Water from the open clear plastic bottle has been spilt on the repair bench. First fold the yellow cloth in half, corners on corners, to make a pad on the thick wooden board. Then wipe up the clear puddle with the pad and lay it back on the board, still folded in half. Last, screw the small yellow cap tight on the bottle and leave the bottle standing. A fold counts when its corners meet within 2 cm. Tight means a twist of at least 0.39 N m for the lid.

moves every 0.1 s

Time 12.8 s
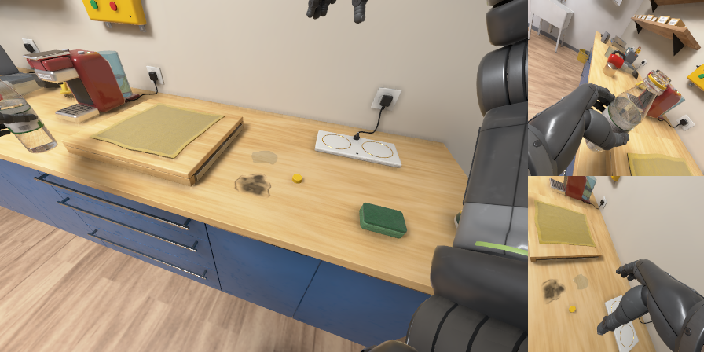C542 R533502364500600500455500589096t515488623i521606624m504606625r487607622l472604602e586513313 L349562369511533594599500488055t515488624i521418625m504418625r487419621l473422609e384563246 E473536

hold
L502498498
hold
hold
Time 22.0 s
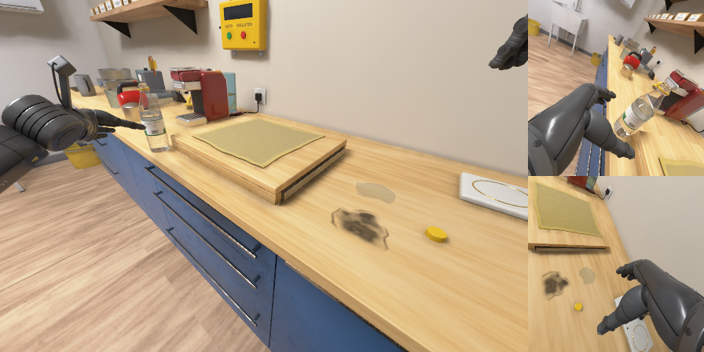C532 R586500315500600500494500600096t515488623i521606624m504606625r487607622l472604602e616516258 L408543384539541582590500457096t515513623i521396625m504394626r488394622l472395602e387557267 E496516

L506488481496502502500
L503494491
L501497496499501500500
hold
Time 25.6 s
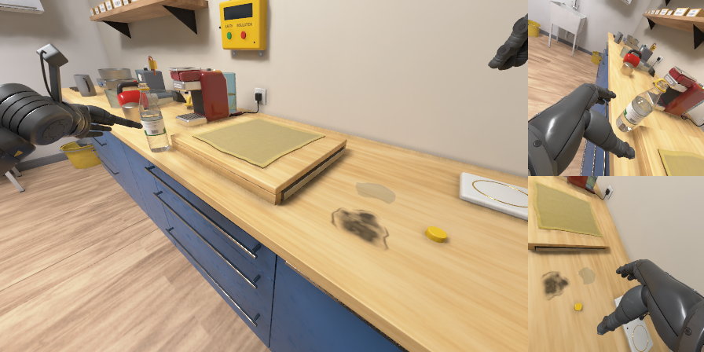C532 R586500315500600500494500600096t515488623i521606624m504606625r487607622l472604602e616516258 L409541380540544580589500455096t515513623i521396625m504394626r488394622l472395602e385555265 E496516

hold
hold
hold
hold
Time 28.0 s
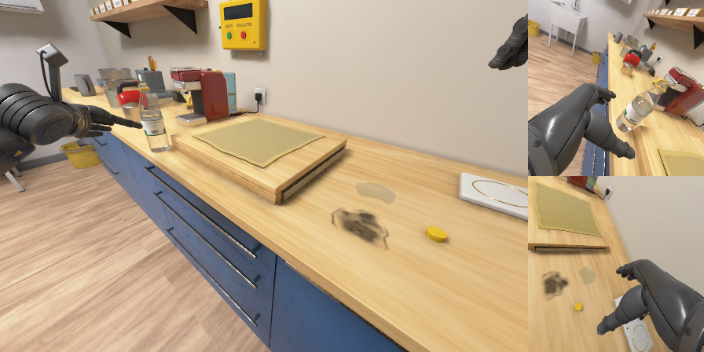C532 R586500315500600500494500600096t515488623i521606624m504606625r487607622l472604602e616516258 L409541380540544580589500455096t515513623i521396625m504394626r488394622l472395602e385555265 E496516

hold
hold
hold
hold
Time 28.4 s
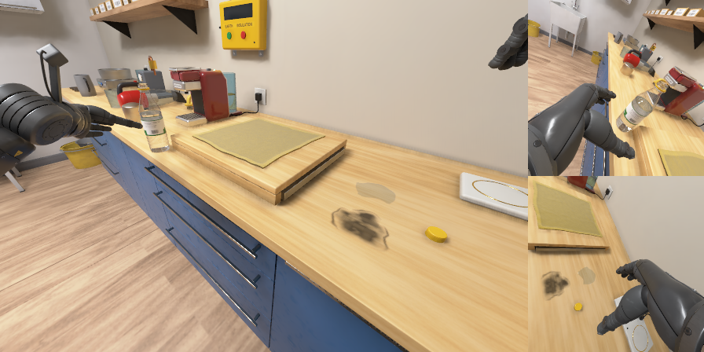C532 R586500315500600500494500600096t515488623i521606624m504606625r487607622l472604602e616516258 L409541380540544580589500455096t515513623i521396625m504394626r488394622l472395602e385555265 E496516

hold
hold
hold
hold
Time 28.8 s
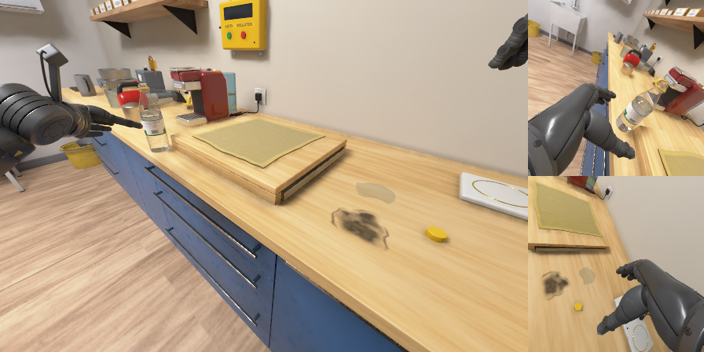C532 R586500315500600500494500600096t515488623i521606624m504606625r487607622l472604602e616516258 L409541380540544580589500455096t515513623i521396625m504394626r488394622l472395602e385555265 E496516

Li498498499m500511500r500503500
Li496498499m500533492r500528499l501513506
Li495498499m501554471r501556481l505543504
Li496498499m502549456r502558456l507563481
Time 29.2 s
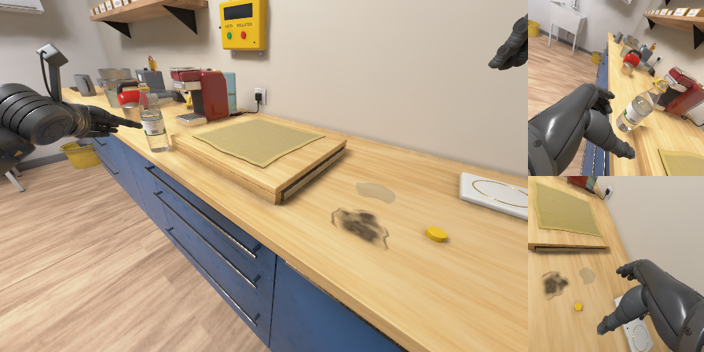C532 R586500315500600500494500600096t515488623i521606624m504606625r487607622l472604602e616516258 L409541380540544580589500455086t515513623i518395624m503429617r488424620l473412609e385555265 E496516

Lm503528462r502536450l505550455
Li499500500r501512467l502523457
Lm500503492r501502488l501502478
Lm500500495l501500495
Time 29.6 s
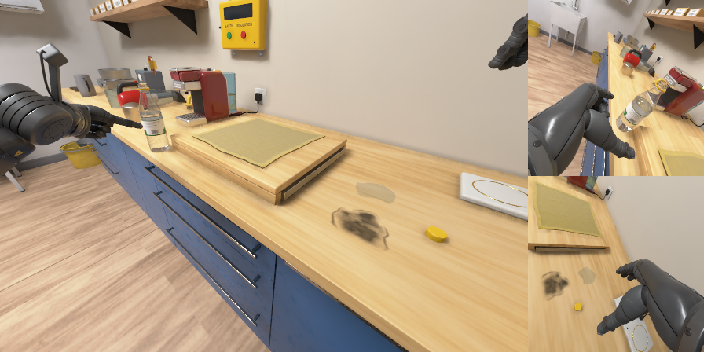C532 R586500315500600500494500600096t515488623i521606624m504606625r487607622l472604602e616516258 L409541380540544580589500455072t515513623i515394624m506457579r490461571l478462564e385555265 E496516

Lm500500496r500500498l501500498
Lr500500498
Ri498500500m500487500r500495501 Lm500500499r500500498l501500498
Ri496500500m500461491r500472499l501485506 Lr500500498l500500498
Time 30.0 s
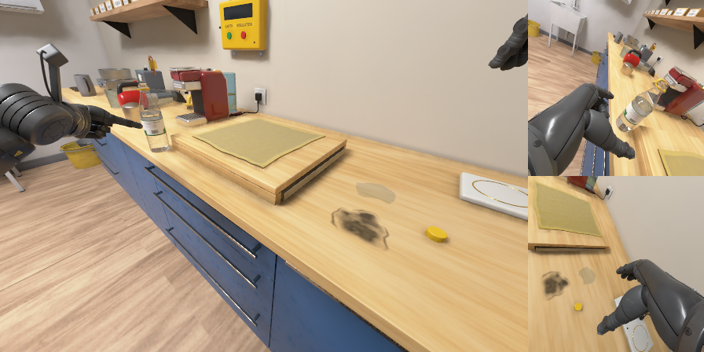C532 R586500315500600500494500600096t515488623i520606624m504599625r487604622l472604602e616516258 L409541380540544580589500455072t515513623i515394624m506457575r490461569l479462562e385555265 E496516

Ri495500500m501443468r501440477l505454502 Lr500500498
Rm502453454r502441452l507437478
Ri498500500m502477460r505466447l506453454 Lr500499499l500499499
Rr503492468l504481457 Lr500499499
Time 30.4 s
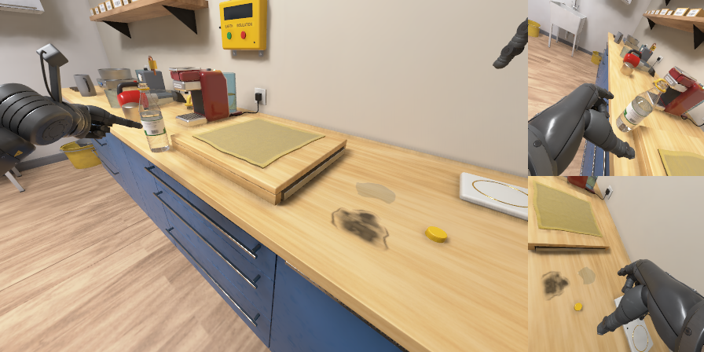C532 R586500315500600500494500600071t515488623i516604624m506544578r490540572l478538573e616516258 L409541380540544580589500455072t515513623i515394624m506457575r490460567l479461560e385555265 E496516

Rm501499492r500499492l500500479
Rr500500498l501500496
Rm500500499r499500497l501500497
hold
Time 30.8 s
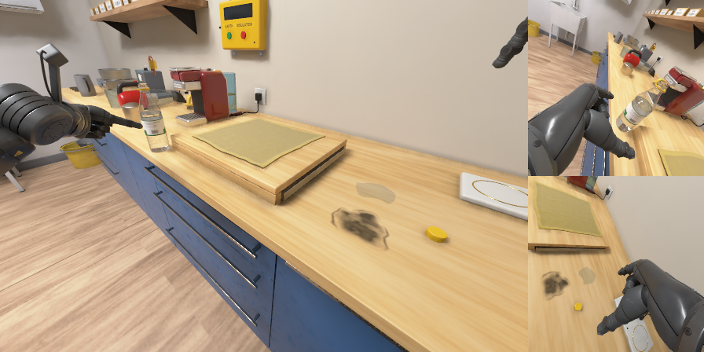C532 R586500315500600500494500600072t515488623i516605624m506543574r490540567l479539561e616516258 L409541380540544580589500455072t515513623i515394624m506457575r490460566l479461560e385555265 E496516

Rt500501500i500499500 Lt500495501i500501500
R496501501500501500500t500506502i500494502 L502498500t500487502i500506502
R491504504501503501500t500512501i500489501 L505497502500501501500t500483502i500511502
R482509510501507502500t500515501i500485501 L509496504499502501500t500485501i500515501
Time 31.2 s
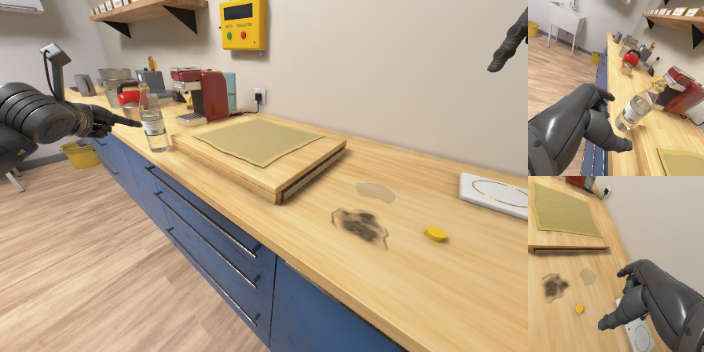C532 R583502317499600501497499600059t515496625i516596626m506544574r490540566l479539560e616516259 L411540381541544580589500454054t515499625i515403626m506457575r490460566l479461560e385555266 E496516

R474514515502510504500i500488500 L514495506498502501500t500488500i500512500
R464519521502513505500t500510500i500490500 L519494509497503502500t500489499i500509499
R458523524503515506500t500512500i500488500 L522494511496503503500t500491500i500511500
R455525527503516506500t500513500i500488500 L524493511496504503500t500494500i500512500
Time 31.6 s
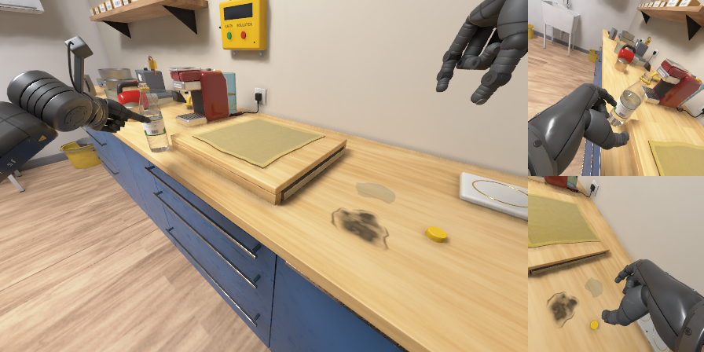C532 R568510326492600504516497599036t515511625i516581626m506544574r490540566l479539560e613518264 L419539385543549576587501451034t515486624i515418625m506457575r490460566l479461560e391552270 E496516

R454525527503516507500t500510500i500494500 L525493511496504503500t500496500i500510500
R453525527503517507500t500502500i500495500 L525494511496504502500
R453525527503517507500t500501500 L525495511496504502500t500498500
R453525527504516506500t500499500i500499500 L524497512496504503500t500497500
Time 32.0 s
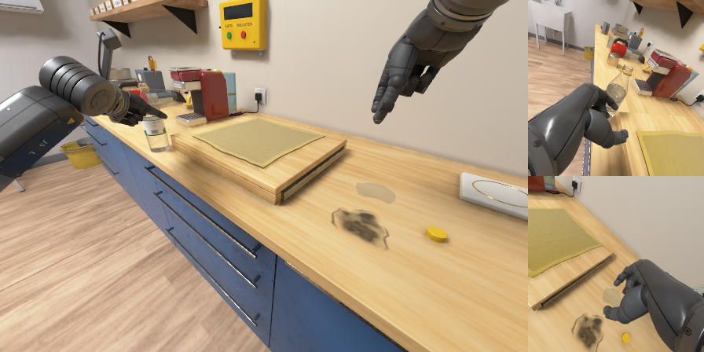C532 R549521338485598511539496592028t515517625i516575626m506544574r490540566l479539560e604518273 L429537390545555570584500446027t515483624i516425625m506457575r490460566l479461560e399548277 E496516

R453524527504516506500t501513498i501488498m500500499r500501499l500500499e467500523 L524498512497503503500i500505500
R453524527503516507500t500503500i499499500m499500500r500501500l500501500e462499523 L525499512497503502500t500501500i499500500
R454524527503516507500m500500501l500500501 L525498511496503502500t500499500
R454524526503515506500m500500501r500500501l500500501 L524500511496504502500i500498500
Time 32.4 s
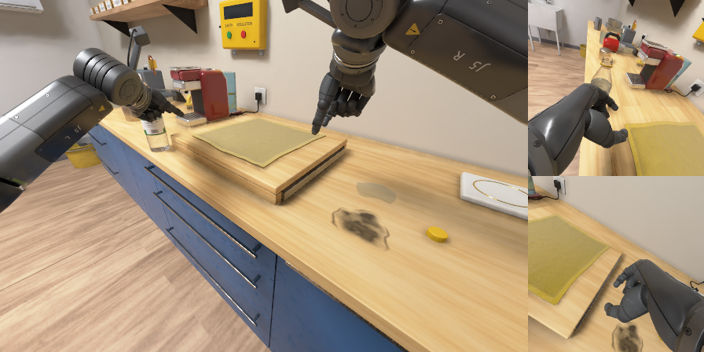C532 R529531350480596519559496581022t515521625i515572626m506544574r490540566l479539560e589518282 L439537395546560565581500442025t515482624i515426625m506457574r490460566l479461560e409544282 E496516

R455524526503514505500 L524504511497504503500
R457524525503513505500i500501500 L523509510498503502500
R459523524503512505500 L523513510498502502500
R463520521502510504500 L520515509498502502500
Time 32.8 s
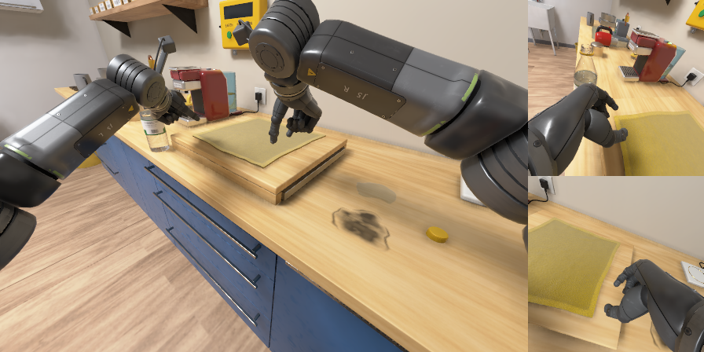C532 R511542361478594526573499568024t515520625i515574626m506544575r490540566l478539560e570521290 L449542399547564560578500438025t515481624i515426625m506457574r490460566l479461560e418543286 E496516

R469518518502508503500 L517515507498502501500
R477513513502506503500 L512512504499501501500
R485508508501504502500 L510508502499501501500
R493503503501502501500 L505504501
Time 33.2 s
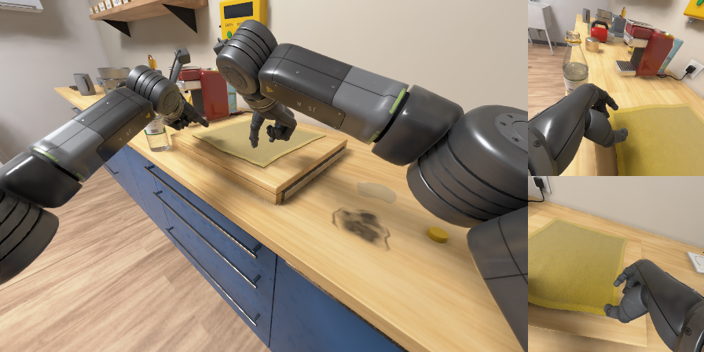C532 R502547367477593529578500563024t515520625i515574626m506544575r490540566l478539560e557524292 L453547402547566558577500437025t515480624i515426625m506457574r490460566l479461560e423544288 E496516

R498501500 L503501499
hold
hold
hold
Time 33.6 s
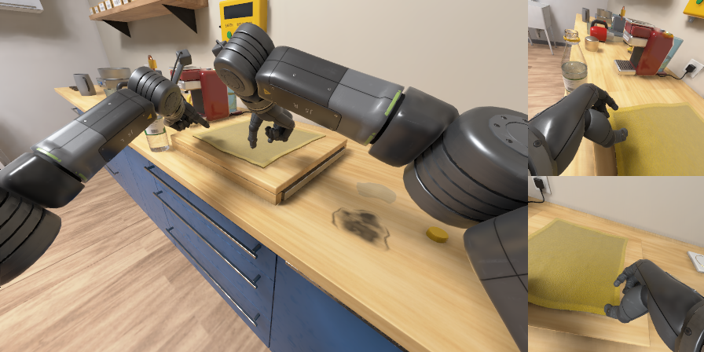C532 R502547367477593530578500562024t515520625i515574626m506544575r490540566l478539560e556524292 L453547402547566558577500436025t515480624i515426625m506457574r490460566l479461560e424544288 E496516

hold
hold
R501498498
hold
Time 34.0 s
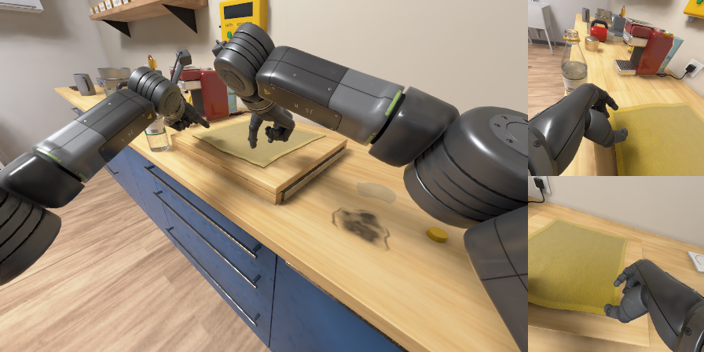C532 R502547367477593530578500563024t515520625i515574626m506544575r490540566l478539560e556524292 L453547402547566558577500436025t515480624i515426625m506457574r490460566l479461560e424544288 E496516

hold
hold
R501503499 L501504501
R500509499 L501509504
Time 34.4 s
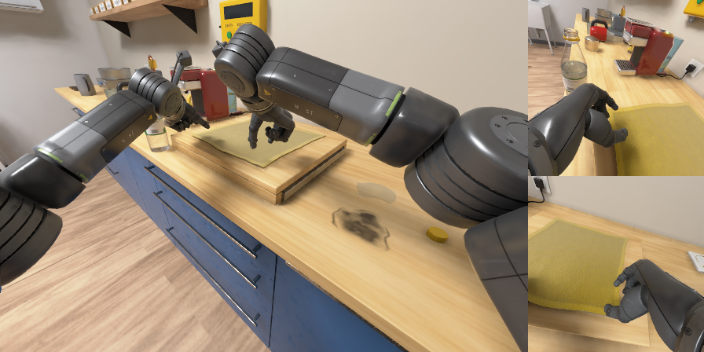C532 R502548367477593530578500563024t515520625i515574626m506544575r490540566l478539560e556524292 L453549402548566558577500436025t515480624i515426625m506457574r490460566l479461560e424545288 E496516

R499517500 L501517508
R499521500 L500519510
R500520500 L500519509
R501514499 L501514506
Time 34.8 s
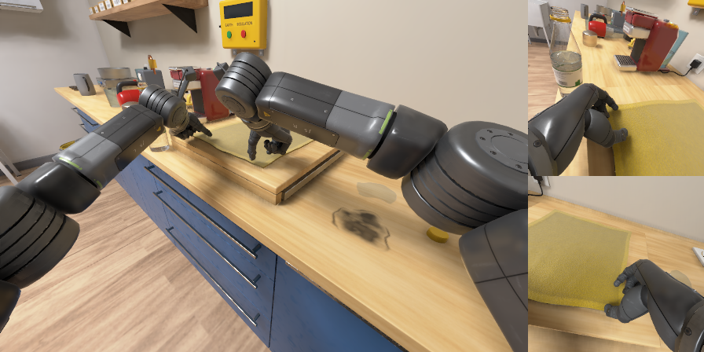C533 R502556367477593530578500562024t515520625i515574626m506544575r490540566l478539560e558528294 L453556406548566558577500436025t515480624i515426625m506457574r490460566l479461560e427548289 E496516

R501508498 L501508503
R500505498 L501504501
hold
R500501499499500500500
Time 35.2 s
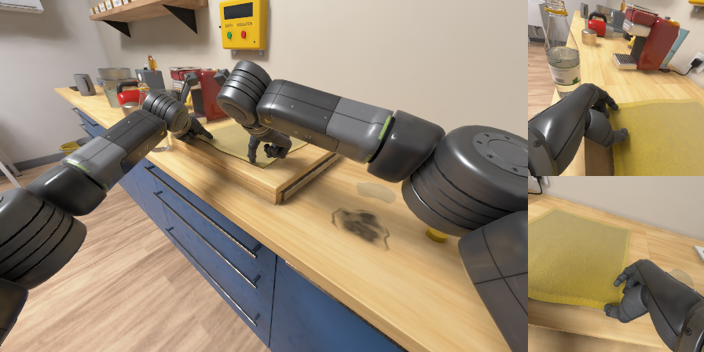C532 R502558367477593530578500562024t516520625i515574626m506544575r490540566l478539560e558529294 L453558408548566558577500436024t515480624i515426625m506457574r490460566l479461560e429549290 E496516

hold
Li499500500
hold
Rt500506500i500494500 Lt500495500i500505500
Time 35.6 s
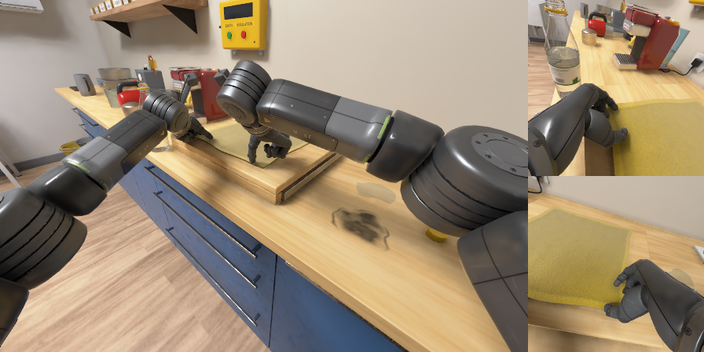C532 R502558367477593529578500562024t516520625i515574626m506544575r490540566l478539560e558529294 L453558408548566558577500436024t515480624i515426625m506457574r490460566l479461560e429549290 E496516

Li500505500
Li500505500
Rt499505500i500493500 Lt499495500i499505500
Rt499505500 Li500505500
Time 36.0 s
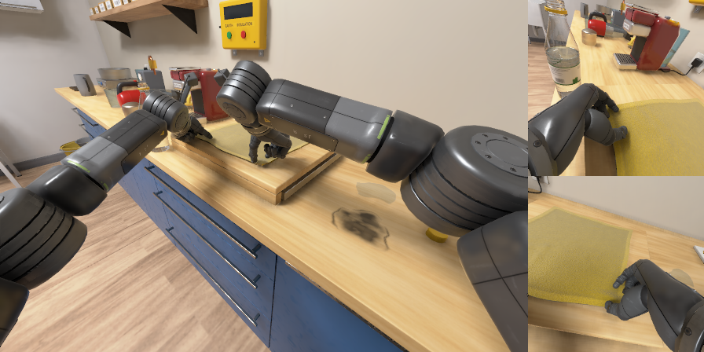C532 R501558367477593529578500562015t516526625i515568626m506544575r490540566l478539560e558529294 L453558408548566558577500436017t516476625i515431626m506457574r490460566l479461560e429549290 E496516

Rt499505500i500493500 Lt499495500i500506500
Rt499505499i500493499 Lt499495500i500506500
Rt499505499i500492499 Lt499494500i500506500
Rt499505500i501493500 Lt499494500i500506500
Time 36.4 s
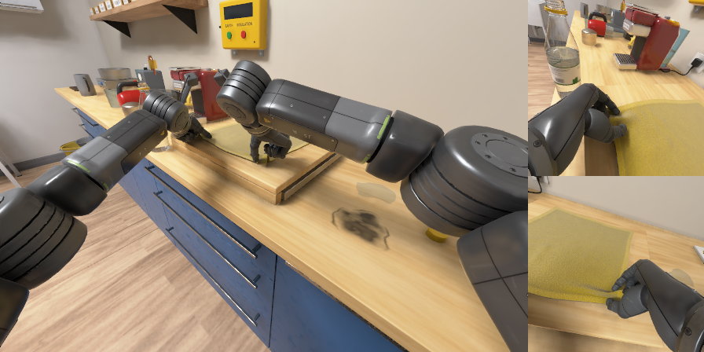C532 R501558367477593529578500562005t516532624i516560626m506544575r490540566l478539560e558529294 L454558408548566558577500436011t516473625i515438626m506457574r490460566l479461560e429549290 E496516

Lt499493499i501507499
Rt499504500i501494500 Lt499492499i501507500
Rt498506499i500493499 Lt499492499i501506500
Ri500493499 Li500505500
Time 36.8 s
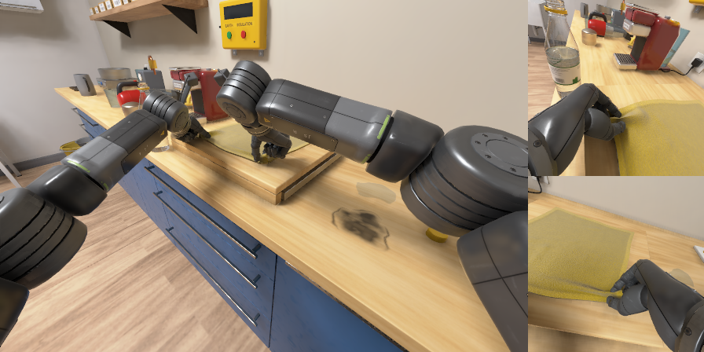C532 R501558367477593529578500562000t517535625i516556626m506544575r490540566l478539560e558529294 L453558408548566558577500436002t516467625i516444626m506457574r490460566l479461560e429549290 E496516

Rt498506500i500493499 Lt499493499i501507499
Ri501498499 Lt499493499
Rt499507499 Lt499496499i501506498
Rt499513496i502487496m500500499l501500499 Lt500488496i502511496m500500499r500500499
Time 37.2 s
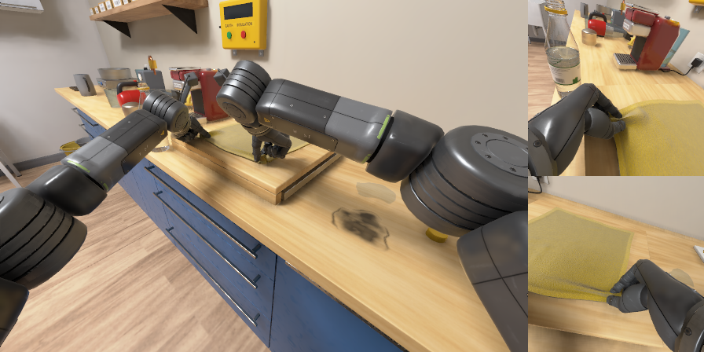C532 R501558367477593529578500562000t517536626i517554626m506544575r490540566l478539560e558529294 L454558408548566558577500436000t516466625i517448626m506457574r490460566l479461560e429549290 E496516

Rt502530487i506470486m500500497r500500497l501500497 Lt502471488i505527487m500500497r500500497l500500498
Rt504543475i509457472 Lt505457477i509540475l501500497
Rt506547471i511454468m500500497r500500497 Lt505454473i509543470m500500497r500500497
Rm500500497r500500497l501500497 Li510542470m500500497r500500497l501499497
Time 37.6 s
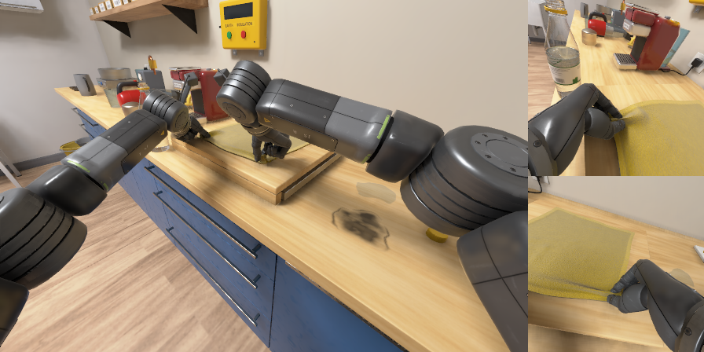C532 R501558367477593529578500562000t517538625i516553626m506544571r490540563l479539557e558529294 L454558408548566558577500436000t516465625i517450625m506457571r490460563l479461557e429549290 E496516

Rt505545472m500500497 Lt506453473m500500497r500500497
Rm500500497r500500497 Lm500500497r500500497l500500498
Rm500500497r500500497l500500498 Lm500500497r500500497l500500498
Rm500500497l500500498 Li510543469m500500497l500500498
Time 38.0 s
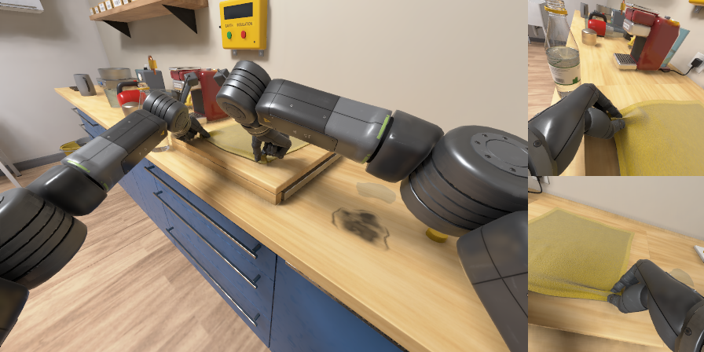C532 R501558367477593529578500563000t517538625i516554626m506544567r490540559l479539554e558529294 L454558408548566558577500436000t516464625i517449626m506457567r490460559l479460554e429549290 E496516

R501500499m500500497r500501497l500500498 Lm500500497r500499497l500499498
R500496497m500500497l500501498 L500495498m500500497l500499498
R499490495 L499489496m500499498
R498481492501500500500m500501498r500501499 L499480492501500499500m500499498r499499499l500499499
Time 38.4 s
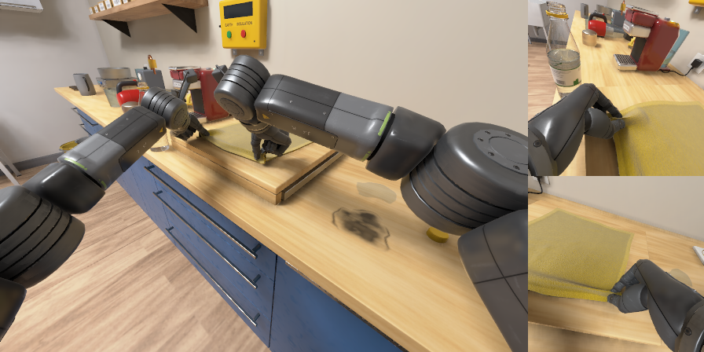C533 R501556366477593529578500562000t517539625i516554626m506544564r490541557l479540552e558528294 L453556407547566558577500437000t516464625i517449626m506456564r490459557l479459552e429548289 E496516

R497472488l500501499 L499472489502501499500m500499499l500499499
R495466486502499501500r499501499 L500466486502501500500m500499499r499499499
R495463485502499501500r499501499l500501499 L499463485502501500500r500498499
R496459484503499500500r500502499 L499459484503501499500
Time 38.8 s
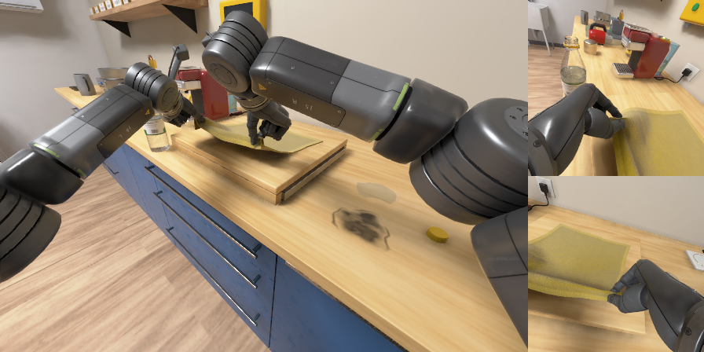C532 R499544362476592531578499563000t517539625i516554626m506545563r490542556l478541551e557522291 L453544403548564559577501436000t516464625i517449626m506455563r490458556l478458551e425543288 E496516

R496455483503498500500 L497456484504501499500
R497453482504497501500r500501500 L497453482505502499500
R498451481504497501500 L497451481505502499500
R498451481504498501500 L497451480505502499500
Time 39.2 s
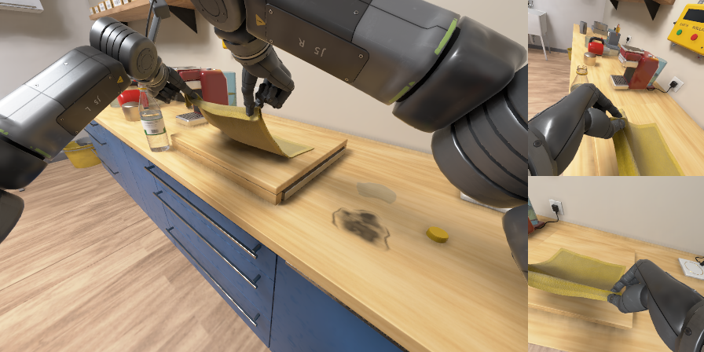C532 R497523354474590535575496566000t517539625i516554626m506545563r490543556l478542551e555513286 L451523395551559562575505434000t516464625i517449626m506455563r490457556l478458551e420536285 E496516

R497450481504498501500 L497450480505502500500
R497451481504498501500 L496451480505502500500
R497452480504498501500 L495452479505502499500
R498452480504498501500 L494452477505502499500
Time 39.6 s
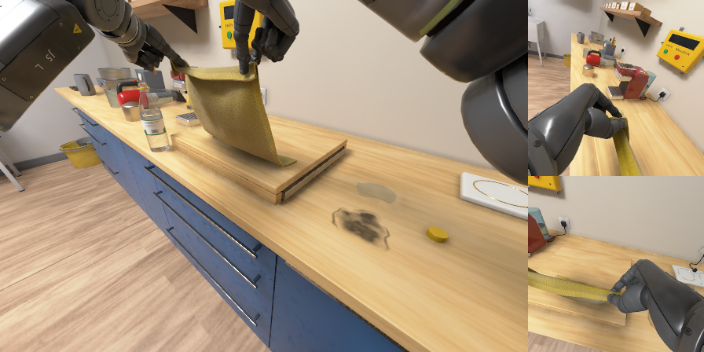C532 R495503347472587539574493567000t517539625i516554626m506545563r490543556l478542551e551504279 L449503388553554565574509433000t516464625i517448626m506455563r490457556l478458551e417528281 E496516

R497453480504498501500 L493453476505502499500
R497455480504498500500e484480477 L493455476504502499500
R497459481504498500500e484482477 L494459478504502499500
R499471485503498500500e489489484 L495472482504501499500
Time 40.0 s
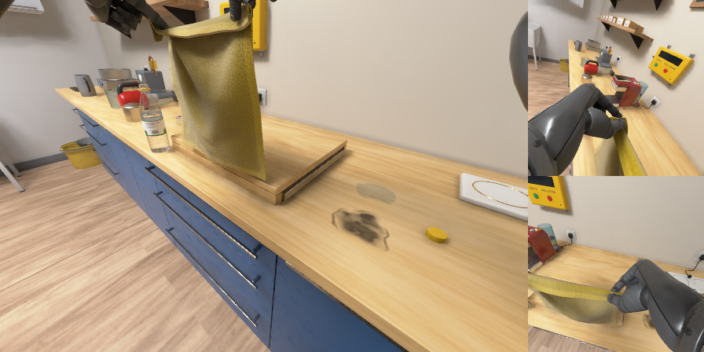C532 R494486340470585543572490569000t517539625i516554626m506545563r490543556l478542551e545496270 L446486379556549567572512431000t516464625i517448626m506455563r490457556l478458551e415521277 E496516

R501488490i511453467e498496493 L497489487504500499500
R501509496500500499500e509500501 L500510495503500498500
R503523500500501499500e517501507 L503523500503500498500e483525503
R506528504499502499500e518505510 L505529503502500497500
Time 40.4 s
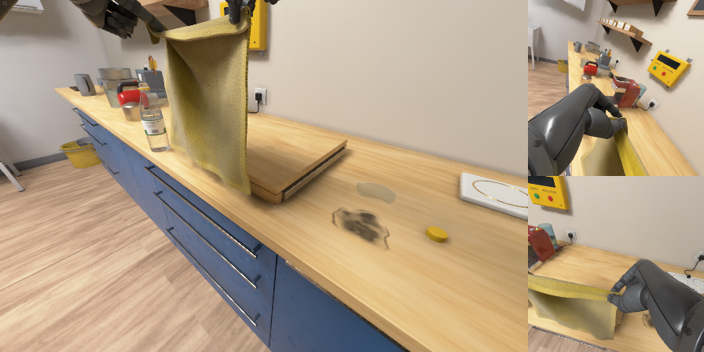C532 R494490339472585544572489569000t517539625i516555626m506545563r490543556l478542551e548494269 L446491377556545569573513432000t516464625i517448626m506455563r490457556l478458551e410526276 E496516

R510524508498502499500 L508524506502500497500
R515514513498502498500 L513514511503500497500
R520507519498502498500 L517507515503499498500
R524501523498502498500 L521502519503499498500
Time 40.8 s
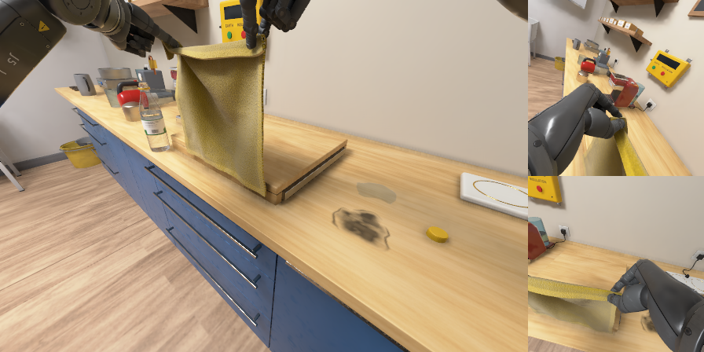C532 R499496344475587542573489567000t517539625i516555626m506545563r490543556l478542551e553497272 L450496382558541571573512433000t516464625i517448626m506455563r490457556l478458551e410531279 E496516

R525500525498502498500 L522500520503499497500
R525500525498502498500 L521500520503499497500
R524501525498501498500 L520502520502499497500
R524504524499501498500 L519504519502499498500
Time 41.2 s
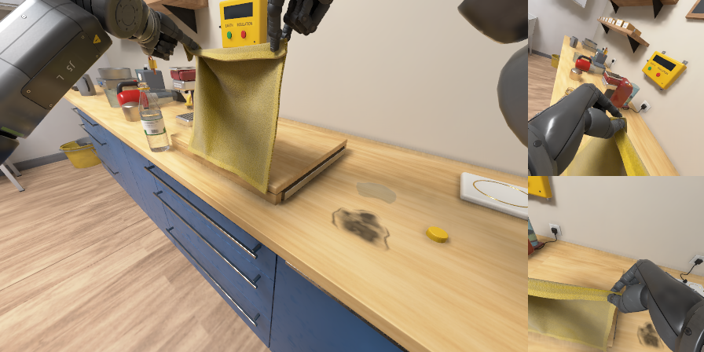C532 R509496355478589540574489566000t517539625i516555626m506545563r490543556l478542551e551499275 L458497390558536573575512434000t516463625i517448626m506455563r490457556l478458551e419531283 E496516

R524507524 L519507519
R524509524500501499500 L519509518502500499500
R524510523 L519510517
R522512521499501500500 L517513517501499499500
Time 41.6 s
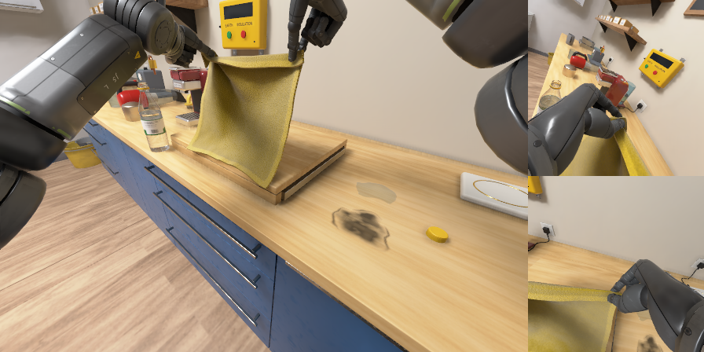C532 R518500365480590539575488565000t517539625i516555626m506545563r490543556l478542551e553503278 L466501399559534573575512435000t516463625i517448626m506455563r490457556l478458551e429531286 E496516

R520515519499501500500 L515515515501499499500i510544469
R516520515500501499500 L513521512
R512525511 L509525509
R509530507 L507530506
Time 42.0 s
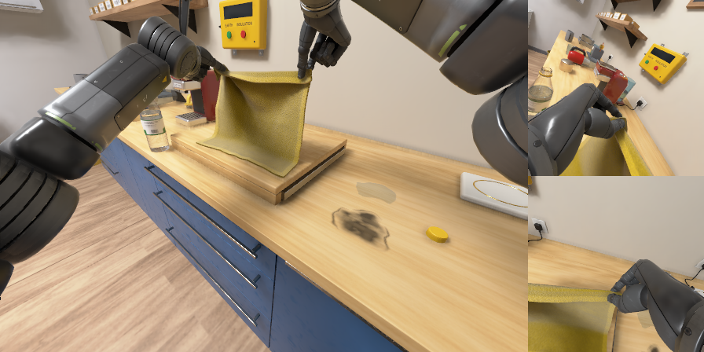C532 R525510373481590539576488564000t517539625i516555626m506545563r490543556l478542551e558507282 L472511405559533574575512435000t516463625i517448626m506455563r490457556l478458551e434534288 E496516

R507533504 L505532504
R505534503499500501500 L504533503498500501500
R503534502498501501500 L503533502496500503500
R502533500497501502500 L502532501494499505500
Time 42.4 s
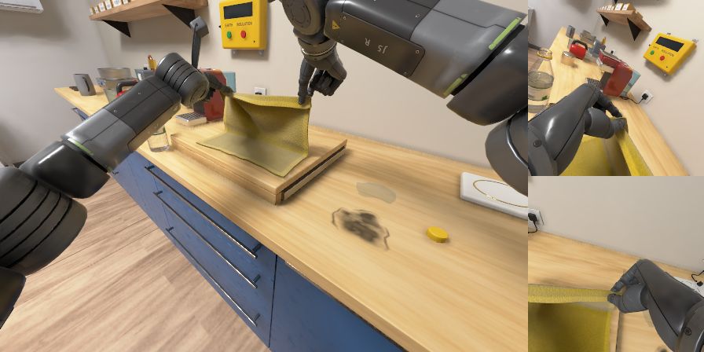C532 R527523374481591538576489564000t517539625i516555626m506545563r490543556l478542551e567512285 L473523407558536573575511435000t516463625i517448626m506455563r490457556l478458551e432541289 E496516

R499531497497501502500 L501530500492499506500
R496527493496501502500 L499526497490499507500
R491524489496501502500 L497523495489499507500
R489520486496501502500 L496519493489499508500
